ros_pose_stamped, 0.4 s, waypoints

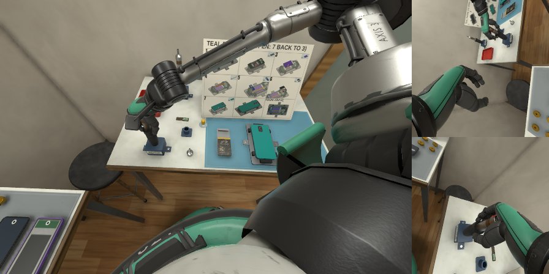R 430 -53 930, 0 0 -100, 84 54 0, 28, tips 15 26 124, 24 69 126, 6 69 125, -10 42 56, -22 42 51. L 458 310 1115, 41 10 -91, -24 97 -1, 32, tips 15 -23 124, 24 -70 125, 6 -71 125, -10 -40 66, -21 -39 59. Base. Head -32 51. Camera 106 -40 1309, 45 -33 -83, -53 -85 5
right_pose: {position: {x: 0.4302, y: -0.0528, z: 0.9298}, orientation: {x: -0.481, y: -0.877, z: 0.001, w: 0.001}}
right_gripper: {position: 0.0279}
right_thumb: {thumb_x: 0.0154, thumb_y: 0.0259, thumb_z: 0.1241}
right_index: {index_x: 0.0242, index_y: 0.0686, index_z: 0.1258}
right_middle: {middle_x: 0.0064, middle_y: 0.0691, middle_z: 0.1249}
right_ring: {ring_x: -0.0104, ring_y: 0.0420, ring_z: 0.0563}
right_little: {little_x: -0.0219, little_y: 0.0418, little_z: 0.0506}
left_pose: {position: {x: 0.4582, y: 0.3104, z: 1.1151}, orientation: {x: -0.118, y: 0.969, z: 0.023, w: 0.215}}
left_gripper: {position: 0.0324}
left_thumb: {thumb_x: 0.0149, thumb_y: -0.0229, thumb_z: 0.1244}
left_index: {index_x: 0.0238, index_y: -0.0700, index_z: 0.1250}
left_middle: {middle_x: 0.0064, middle_y: -0.0706, middle_z: 0.1248}
left_ring: {ring_x: -0.0097, ring_y: -0.0402, ring_z: 0.0660}
left_little: {little_x: -0.0210, little_y: -0.0394, little_z: 0.0593}
base: {forward: 0.0000, left: 0.0000, turn_left: 0.000}
head: {pan: -0.557, tilt: 0.891}

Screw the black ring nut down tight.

right_pose: {position: {x: 0.4309, y: -0.0504, z: 0.9296}, orientation: {x: -0.805, y: -0.593, z: -0.005, w: -0.007}}
right_gripper: {position: 0.0130}
right_thumb: {thumb_x: 0.0178, thumb_y: 0.0372, thumb_z: 0.1221}
right_index: {index_x: 0.0229, index_y: 0.0617, index_z: 0.1236}
right_middle: {middle_x: 0.0060, middle_y: 0.0642, middle_z: 0.1230}
right_ring: {ring_x: -0.0101, ring_y: 0.0419, ring_z: 0.0565}
right_little: {little_x: -0.0214, little_y: 0.0413, little_z: 0.0513}
left_pose: {position: {x: 0.4580, y: 0.3107, z: 1.1151}, orientation: {x: -0.118, y: 0.969, z: 0.023, w: 0.215}}
left_gripper: {position: 0.0329}
left_thumb: {thumb_x: 0.0150, thumb_y: -0.0227, thumb_z: 0.1244}
left_index: {index_x: 0.0238, index_y: -0.0707, index_z: 0.1250}
left_ring: {ring_x: -0.0098, ring_y: -0.0408, ring_z: 0.0653}
left_little: {little_x: -0.0208, little_y: -0.0394, little_z: 0.0594}
